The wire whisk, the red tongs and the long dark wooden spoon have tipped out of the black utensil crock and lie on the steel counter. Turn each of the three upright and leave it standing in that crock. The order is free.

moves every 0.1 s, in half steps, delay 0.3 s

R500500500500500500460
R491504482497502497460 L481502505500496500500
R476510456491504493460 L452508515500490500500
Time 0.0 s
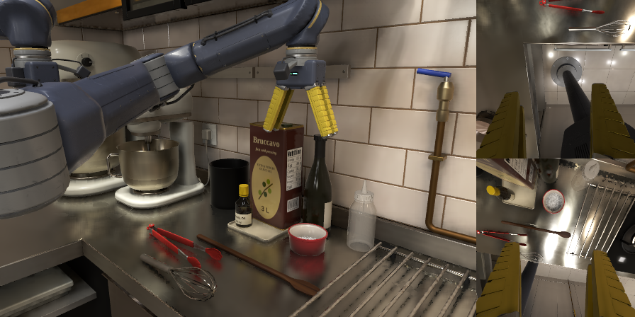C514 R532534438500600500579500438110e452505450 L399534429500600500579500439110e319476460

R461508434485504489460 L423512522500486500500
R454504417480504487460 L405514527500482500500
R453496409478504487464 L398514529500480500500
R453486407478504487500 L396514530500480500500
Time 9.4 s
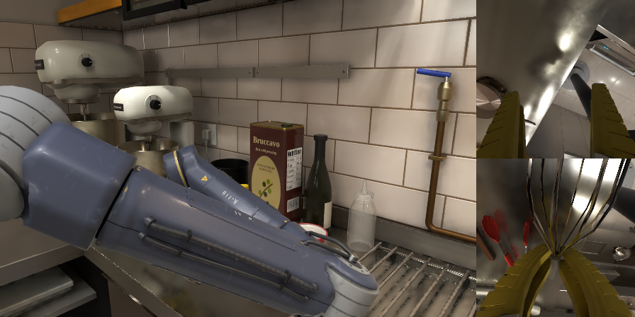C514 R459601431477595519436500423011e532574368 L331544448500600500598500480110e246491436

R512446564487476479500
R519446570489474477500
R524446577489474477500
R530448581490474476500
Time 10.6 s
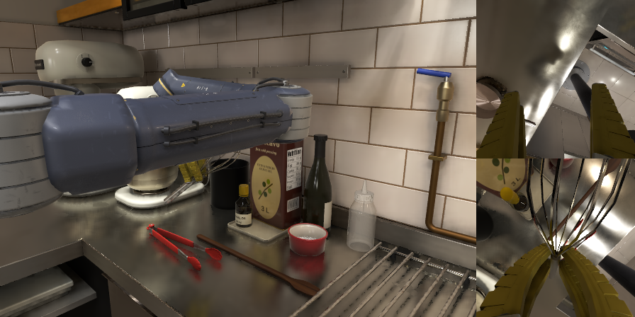C514 R472569475523597496486499401011e519517416 L331544449500600500598500480110e246491436

R523456592505470474500
R521456593505470474500e441452532
R521458597508472476500
R522458599509472475500
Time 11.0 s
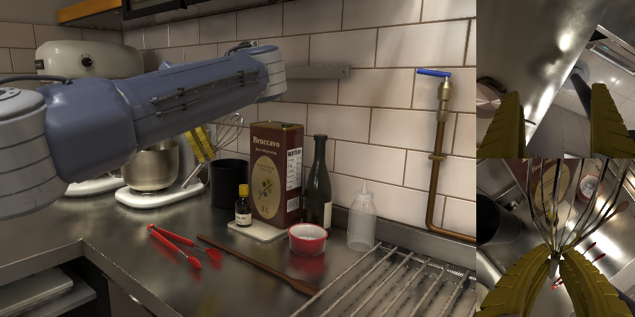C514 R479558496543590503509499400011e504499427 L331544449500600500598500480110e246491436

R528464599509470475500e451482523
R530470598510470477500e458492523
R532478599512470476500
R536488598514472475500e470520522
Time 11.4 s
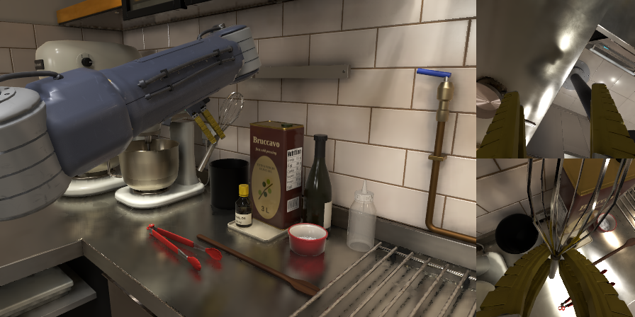C514 R484549515556582515527499404011e495493432 L331544449500600500598500480110e246491436

R536500591513474478500e474524521
R530506581512476482500
R524514566512480487500
R519518548511484489500
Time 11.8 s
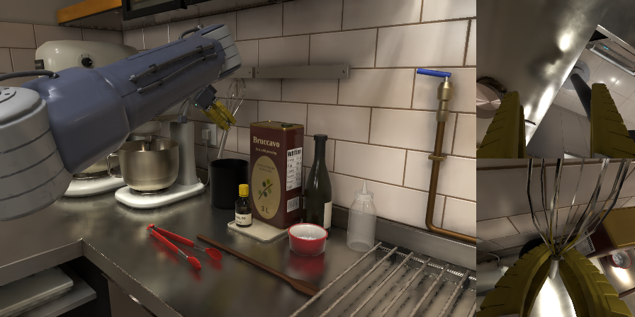C514 R492543536565569532545499411011e485493437 L331544449500600500598500480110e246491436

R508514527
R499510509
hold
hold
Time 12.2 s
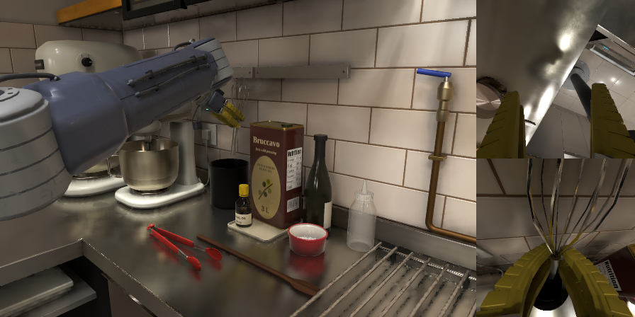C514 R499544550567559546557499418011e482499440 L331544449500600500598500480110e246491436

R498504501500500500500
hold
R498520501
R501546502
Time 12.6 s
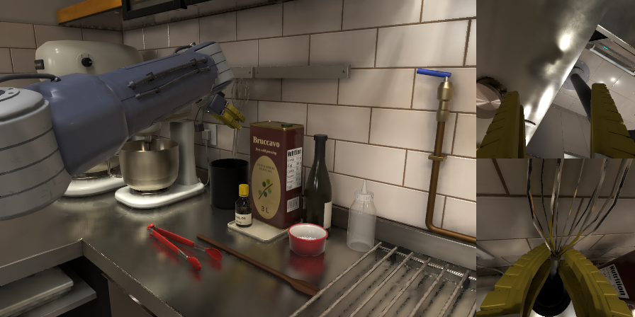C514 R499545552566558548558500419011e482501440 L331544449500600500598500480110e246491436

R501570504
R500582504e493536509
R497586503e490538508
R496582500
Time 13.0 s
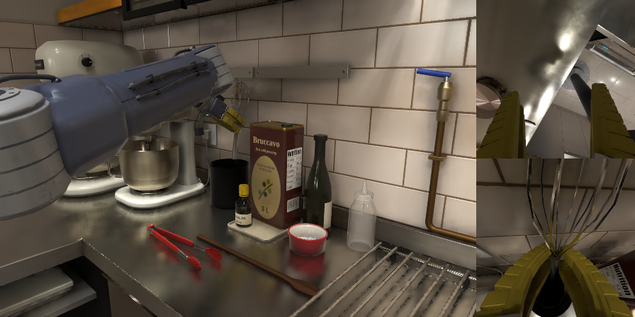C514 R499549552566558548558500419011e482503441 L331544448500600500598500480110e246491436

R497578497
R497568497500498500500
R495558498
R495550498
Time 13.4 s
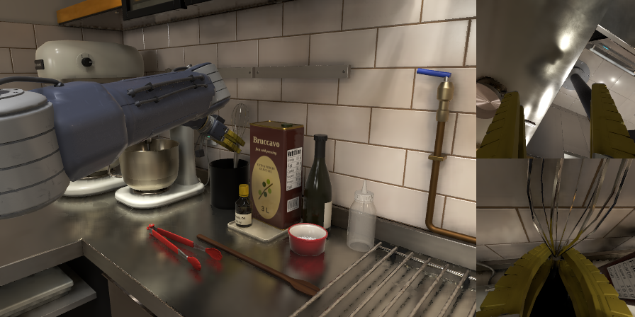C514 R498568552566558548558500419011e480512443 L331544449500600500598500480110e246491436

R495540498
R497530499
R499518498
hold
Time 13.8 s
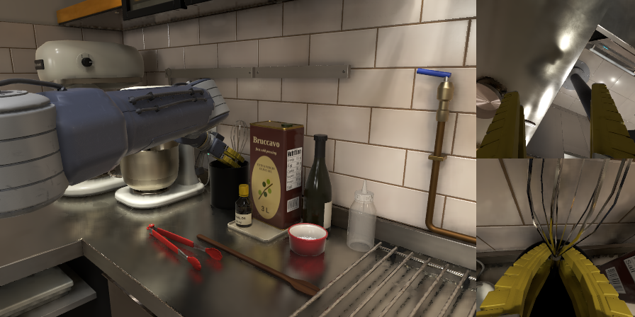C514 R497582552566558548559500419011e478521444 L331544449500600500598500480110e246491436

R498504501
hold
R500500500
hold
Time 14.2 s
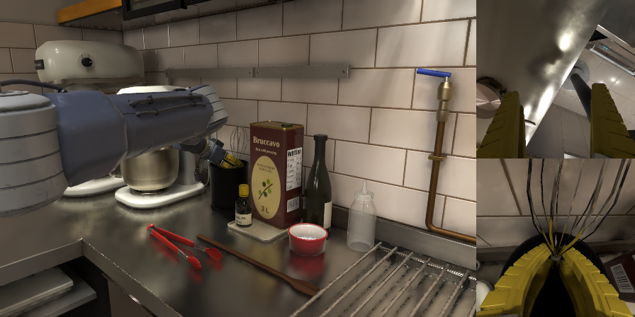C514 R497585552566557548559500419011e478523444 L331544448500600500598500480110e246491436

hold
hold
hold
R500502500500500500516
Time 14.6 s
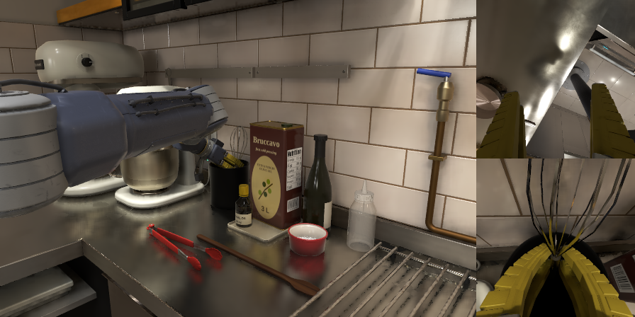C514 R497585552566558548559500419011e478523444 L331544449500600500598500480110e246491436

hold
R497502499
hold
R498502501
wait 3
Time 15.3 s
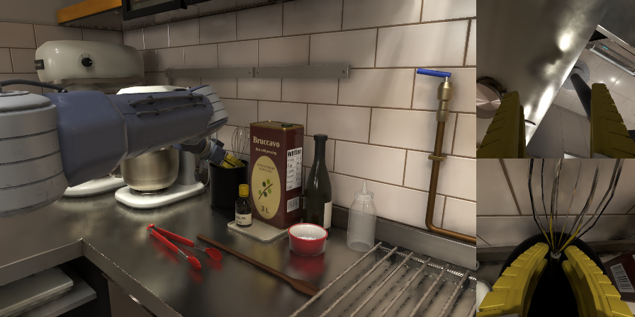C514 R497585551566558548559500419028e478523444 L331544449500600500598500480110e246491436

hold
hold
R486480492
R473460481
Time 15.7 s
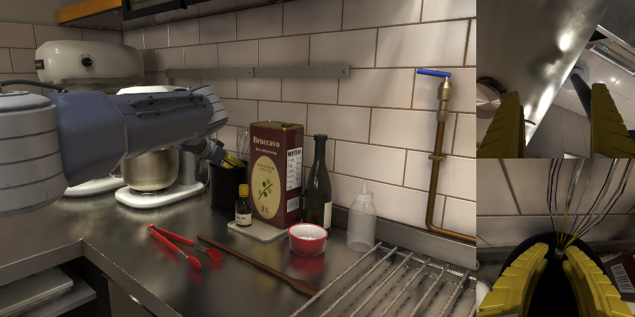C514 R497586551566558548559500419028e478523444 L331544449500600500598500480110e246491436

R466442464499506503500
R467440449494514507500
R470450439490522513500
R471464432488528518540
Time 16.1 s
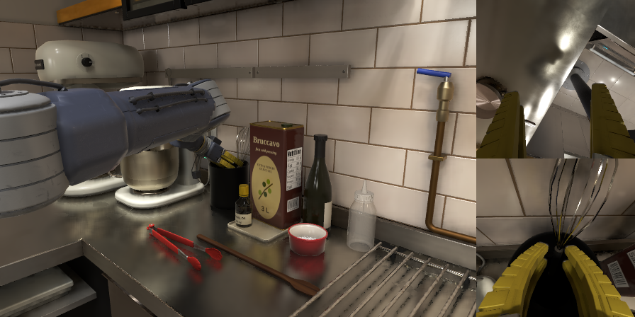C514 R494581550566558549559500420028e480518443 L331544449500600500598500480110e246491436

R477476430488530520540
R479484431491532521540
R482494432491532521540
R483504434491532521540
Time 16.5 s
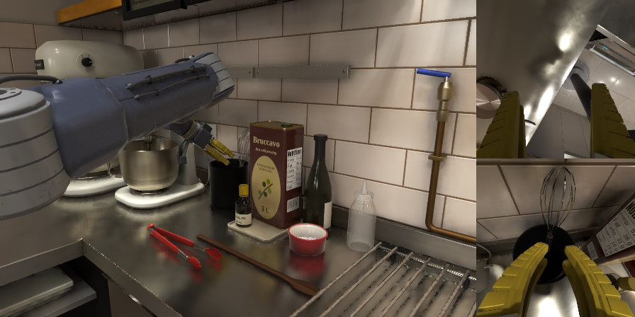C514 R486570535566567534545500411028e483503440 L331544449500600500598500480110e246491436

R483510436494530522540
R483516434494530522534e531504486
R484520433494532522500
R483524434496532523500
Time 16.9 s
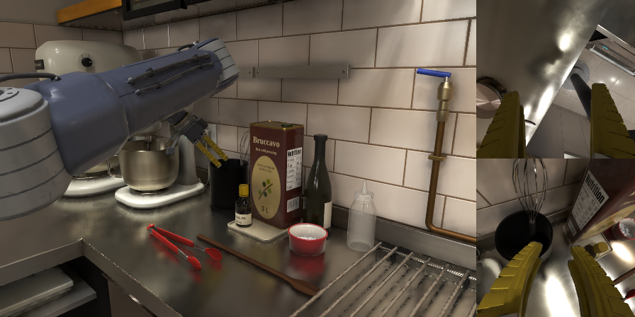C514 R483569522562577517526501404056e485499439 L331544449500600500598500480110e246491436

R482526432498530522500
R484526431500530522500
R484528431500530522500
R483530429501530523500
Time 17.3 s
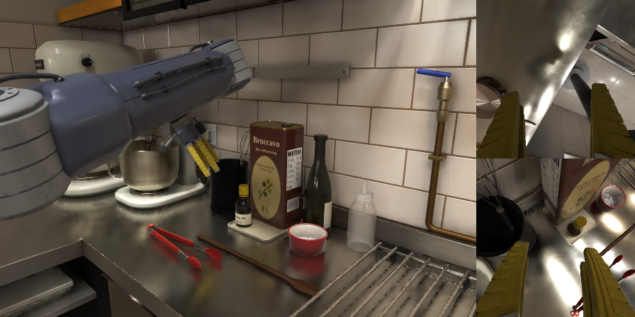C514 R479573508550586503504501400091e493500435 L331544449500600500598500480110e246491436

R482534427502530523500
R482536427504532522500
R484538427506532521500e563556452
R485536429506530521500
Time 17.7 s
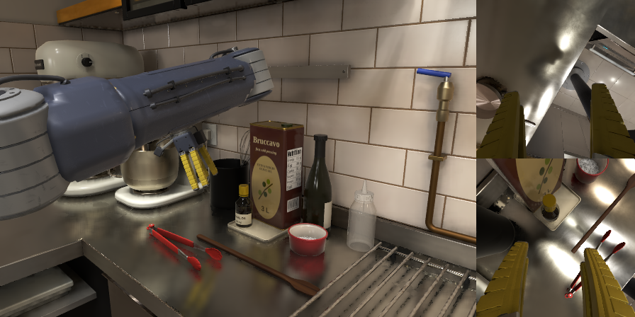C514 R474580491534594494480501402091e507507426 L331544449500600500598500480110e246492436

R487536430508530520500
R486534432508530520500
R487532434510528520500
R487530440512528519500
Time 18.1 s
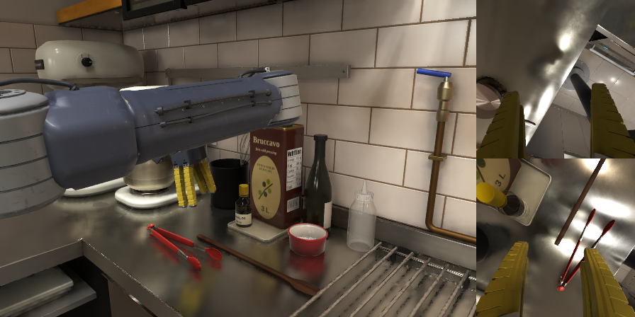C514 R471587477519598493460501408091e517516418 L331544449500600500598500480110e246492436

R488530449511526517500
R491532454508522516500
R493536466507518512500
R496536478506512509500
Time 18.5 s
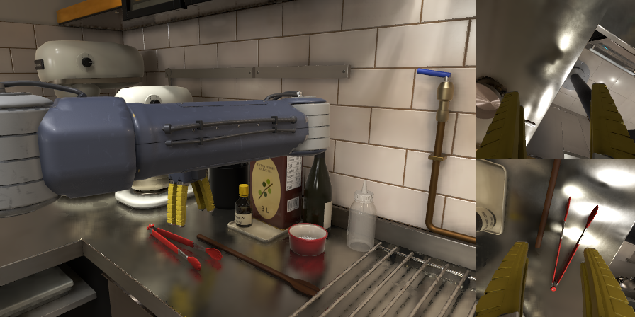C514 R468594463504600498441501419091e528526405 L331544449500600500598500480110e246492436

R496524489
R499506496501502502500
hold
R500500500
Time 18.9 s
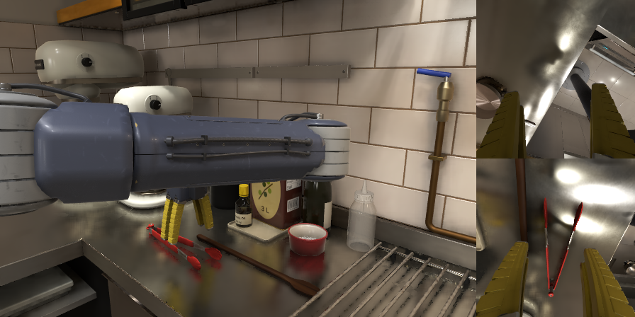C514 R466602455495600504430500428091e534535395 L331544449500600500598500480110e246491436

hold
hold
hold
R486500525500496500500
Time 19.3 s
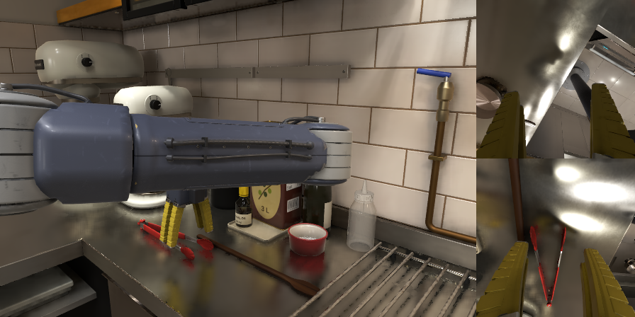C514 R466602454495600505430500429091e534535395 L331544449500600500598500480110e246491436

R470500550500490500500
R461498560500488500500
R463498558502488499500
R467498552502490499500
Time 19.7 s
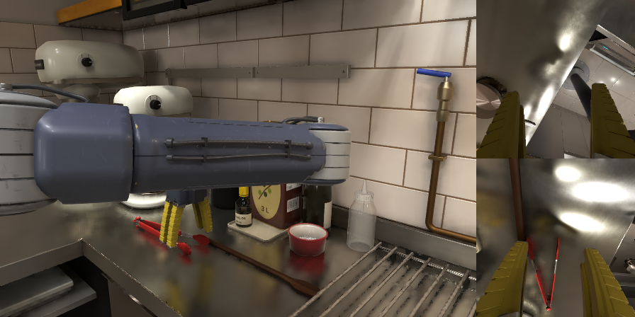C514 R465602456495600505431500428091e532535397 L331544448500600500598500480110e246491436

R474498543500492500500
R486498525
R497500508502498499500
hold
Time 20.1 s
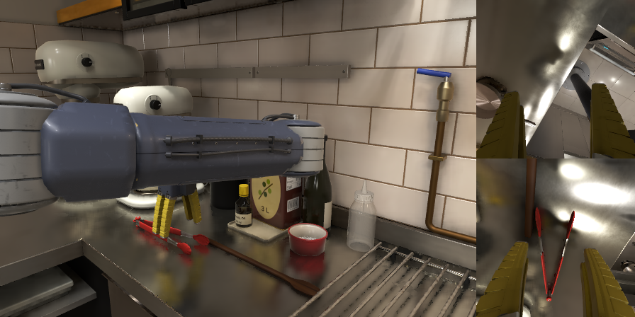C514 R457602469495600504437500422091e524535409 L331544449500600500598500480110e246491436

hold
R498520501500500500484
R497538503
R497542503
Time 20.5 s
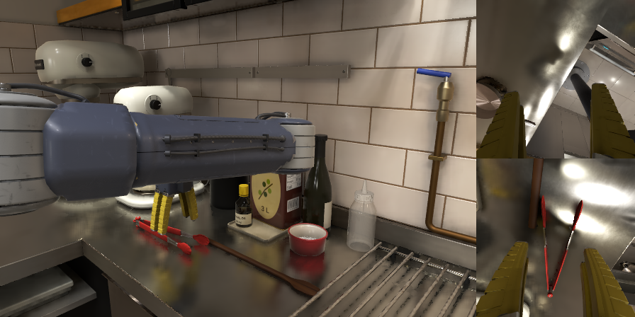C514 R455602472495600504439500421091e522535412 L331544449500600500598500480110e246491436

R501536502
R500528500
R498522501500500500460
R498514501500500500460
